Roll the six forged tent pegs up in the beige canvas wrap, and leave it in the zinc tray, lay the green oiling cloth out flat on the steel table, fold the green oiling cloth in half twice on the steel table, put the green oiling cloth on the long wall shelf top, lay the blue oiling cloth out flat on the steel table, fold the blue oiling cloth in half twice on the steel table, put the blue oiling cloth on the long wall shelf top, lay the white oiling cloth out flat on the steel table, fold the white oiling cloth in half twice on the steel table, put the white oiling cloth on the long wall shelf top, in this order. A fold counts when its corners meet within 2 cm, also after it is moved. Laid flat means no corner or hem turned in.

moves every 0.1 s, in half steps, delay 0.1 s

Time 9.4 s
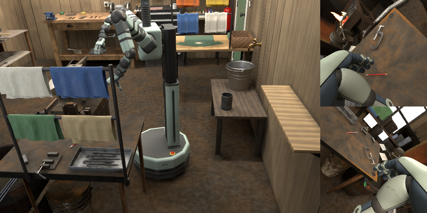C528 R375662782494599488468487406081t513490603i518589604m503590605r489590602e419603870 L416683651499600501599501516081t513510603i518411604m503411605r489410602e436575672

R502516499511468499500
R502518499512468500500
R502518499512470500500
R502518499512470500500
R502518499511470499500
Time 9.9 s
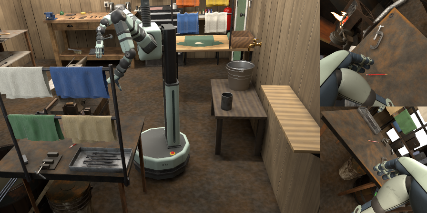C528 R375667782497600499499499400081t513490603i518589604m503590605r489590602e411598862 L416683651499600501599500516081t513510603i518411604m503411605r489410602e436575672

R502518499511470499500
R502516499511472499500
R503514501509476500500
R503510501507482501500
R503504501504490500500
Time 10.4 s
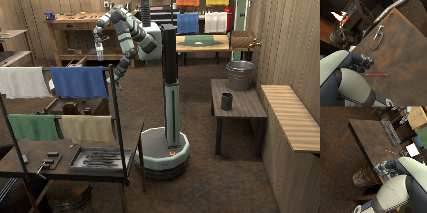C528 R375671781498600507522508403081t513490603i518589604m503590605r489590602e406595854 L416683651499600501599500516081t513510603i518411604m503411605r489410602e436575672

R503502501
hold
hold
hold
R503498501501498502500
R500502500503498505500
